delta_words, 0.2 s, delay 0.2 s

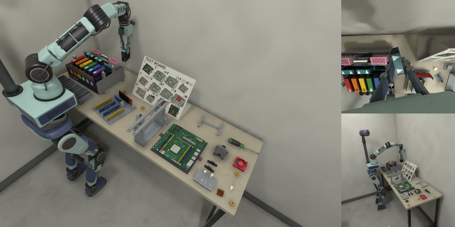R -246 739 1276, 0 100 -1, 94 0 -35, 24. Base. Camera 1009, 8 73 68, 99 -11 0

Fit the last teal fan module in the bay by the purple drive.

R left 51 up 13 near 7 ccw 31 tipleft 1 close 10 B500500500
